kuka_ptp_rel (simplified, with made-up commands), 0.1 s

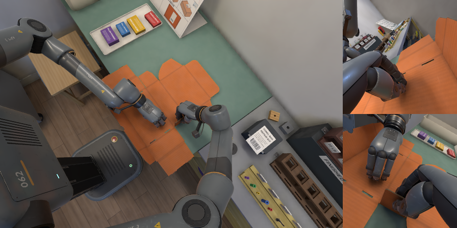R joints 82 43 -120 65 -19 55 88, 536 -98 840, -23 -9 -97, -9 99 -7, 0, tips 17 36 123, 24 51 124, 6 51 123, -13 49 121. L joints 34 47 -77 111 34 -17 12, 439 -50 800, 11 -32 -94, -31 89 -34, 0, tips 17 -43 122, 24 -53 125, 6 -54 124, -13 -51 121. Torso joints 680. Base. Camera 377 -180 1595, 18 16 -97, 82 -56 6

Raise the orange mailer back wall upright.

R: PTP_REL {A1 -0.31, A2 0.00, A3 0.22, A4 -0.38, A5 0.32, A6 0.47, A7 -0.41}
L: PTP_REL {A1 0.00, A2 -0.35, A3 -0.17, A4 -0.60, A5 0.05, A6 0.27, A7 -0.16}
L: GRIP(0.1)
L: SET_thumb({thumb_x 0.2, thumb_y -7.6, thumb_z -3.7})
L: SET_index({index_x -1.0, index_y 4.6, index_z -1.9})
L: SET_middle({middle_x 0.0, middle_y 1.8, middle_z -0.9})
